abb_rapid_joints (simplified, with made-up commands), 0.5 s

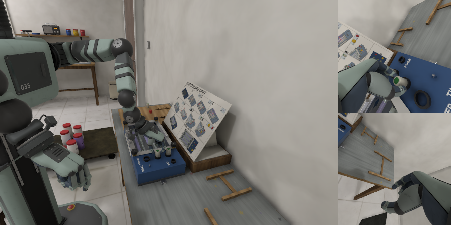R joints 134 55 38 135 51 27 -22, 440 -247 1041, 0 0 -100, 100 0 0, 23, tips 13 15 105, 13 64 106, 6 37 63, -8 34 55. L joints 102 5 39 91 47 27 13, 550 104 899, 3 0 -100, -96 -27 -2, 13, tips 13 -22 105, 12 -58 105, 6 -38 53, -8 -37 47. Torso joints 837. Base. Camera 700 -505 1376, -15 90 -42, 98 18 4
T_ROB_R: MoveAbsJ [134.2,55.0,37.9,134.7,50.7,27.3,-22.1], v10, fine, tool0;
T_ROB_R: g_MoveTo 22.8;
T_ROB_R: Set_thumb [12.8,14.9,104.6];
T_ROB_R: Set_index [12.9,63.9,105.6];
T_ROB_R: Set_middle [5.5,36.7,62.6];
T_ROB_R: Set_ring [-8.3,33.7,55.4];
T_ROB_L: MoveAbsJ [101.6,4.8,38.9,91.4,47.0,27.4,12.8], v10, fine, tool0;
T_ROB_L: g_MoveTo 12.7;
T_ROB_L: Set_thumb [12.7,-22.4,104.7];
T_ROB_L: Set_index [12.4,-57.7,104.9];
T_ROB_L: Set_middle [5.6,-37.7,52.9];
T_ROB_L: Set_ring [-8.3,-36.6,47.0];
Set_torso [837.0];
Set_base [0.0,0.0,0.0];

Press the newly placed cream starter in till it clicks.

T_ROB_R: g_MoveTo 23.1;
T_ROB_R: Set_thumb [12.7,14.9,104.5];
T_ROB_R: Set_index [12.9,64.0,105.5];
T_ROB_R: Set_middle [5.7,37.1,62.1];
T_ROB_R: Set_ring [-8.3,33.6,54.8];
T_ROB_L: MoveAbsJ [103.1,5.2,39.4,92.9,47.9,27.1,13.4], v20, fine, tool0;
T_ROB_L: g_MoveTo 14.5;
T_ROB_L: Set_thumb [12.7,-19.4,104.7];
T_ROB_L: Set_index [12.5,-59.2,104.9];
T_ROB_L: Set_middle [5.6,-36.7,60.5];
T_ROB_L: Set_ring [-8.2,-33.5,54.4];
Set_base [0.0,0.1,0.0];
